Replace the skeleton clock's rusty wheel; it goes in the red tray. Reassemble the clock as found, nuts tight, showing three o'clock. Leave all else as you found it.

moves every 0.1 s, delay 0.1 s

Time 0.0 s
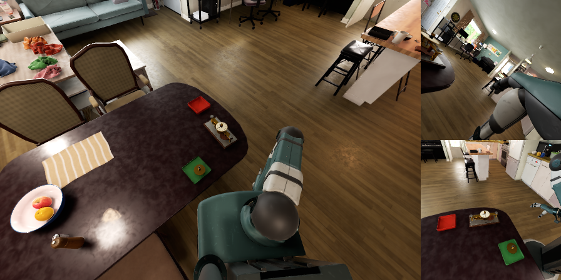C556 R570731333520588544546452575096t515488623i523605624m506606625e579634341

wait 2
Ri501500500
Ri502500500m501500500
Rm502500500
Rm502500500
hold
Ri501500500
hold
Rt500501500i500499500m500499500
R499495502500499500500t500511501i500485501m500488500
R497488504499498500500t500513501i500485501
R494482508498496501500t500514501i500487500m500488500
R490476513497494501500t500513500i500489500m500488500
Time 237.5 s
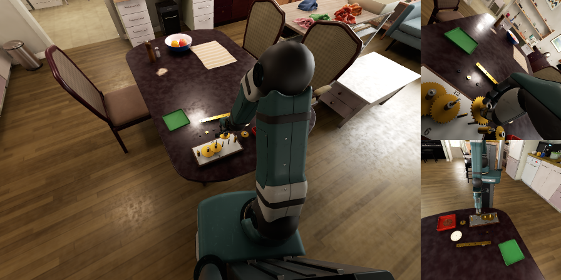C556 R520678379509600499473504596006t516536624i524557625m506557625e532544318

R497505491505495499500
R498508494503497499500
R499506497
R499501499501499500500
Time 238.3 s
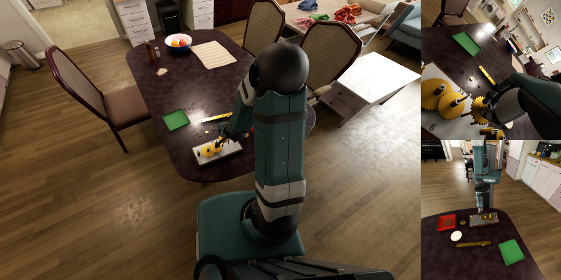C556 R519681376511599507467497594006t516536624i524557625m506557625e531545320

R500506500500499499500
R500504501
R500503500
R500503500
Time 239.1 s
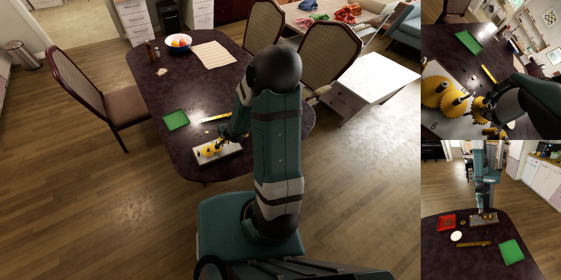C556 R519684376512599507466497594006t515536624i524557625m506557625e530548323

R500505500
R500511500
R500514500
R500514500
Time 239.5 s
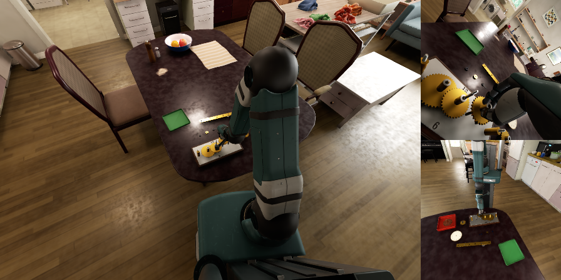C556 R519687376512599507466497594006t515536624i524557625m506557625e530549325

R500513500
R500513500
R500514499
R500513500
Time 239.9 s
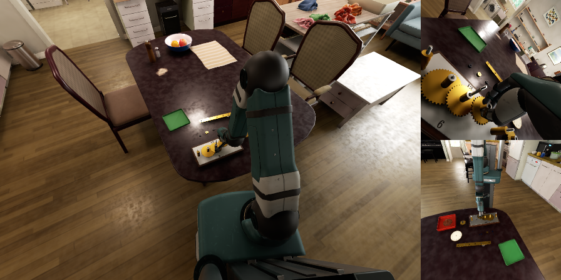C556 R519693376512599507466497594006t515536624i524557625m506557625e529554330

R501509500
R501505500
R500502500
hold
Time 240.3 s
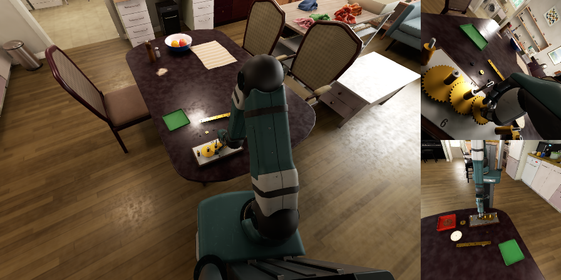C556 R519697376512599507466497594006t515536624i524557625m506557625e529558333

Rt502515494
hold
Rt502512496i499494498m499494497
Rt500504499i500498499m500498499
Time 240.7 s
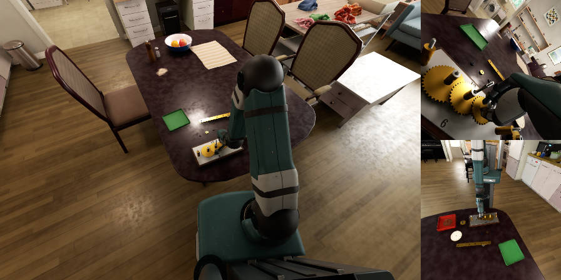C556 R519697376512599508466497594006t515536624i524557625m506557625e528558333

Rt500499500i500501500m500501500
Rt500497500i500503500m500503500
Rt500495500i500505500m500505500
Rt500492500i500509500m500509500
